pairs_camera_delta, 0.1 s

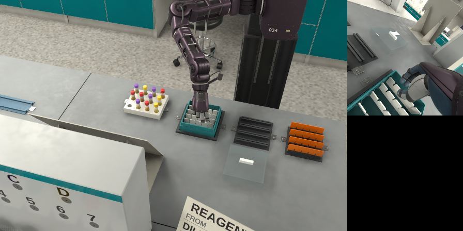R 124 4 1504, 10 64 76, -5 77 -64, 13, tips 12 27 104, 20 52 105, 5 53 105, -9 34 56, -18 33 50. Base. Camera 1158, -1 -70 -72

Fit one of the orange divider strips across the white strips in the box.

position x=+56 y=+0 z=-4 rotation rx=-0.4 ry=+0.7 rz=+1.5 grip=-1 thumb thumb_x=+0 thumb_y=+0 thumb_z=+0 index index_x=+0 index_y=+0 index_z=+0 middle middle_x=+0 middle_y=+0 middle_z=+0 ring ring_x=+0 ring_y=+0 ring_z=+0 little little_x=+0 little_y=+0 little_z=-1 | base forward=+0 left=+0 turn_left=+0.0
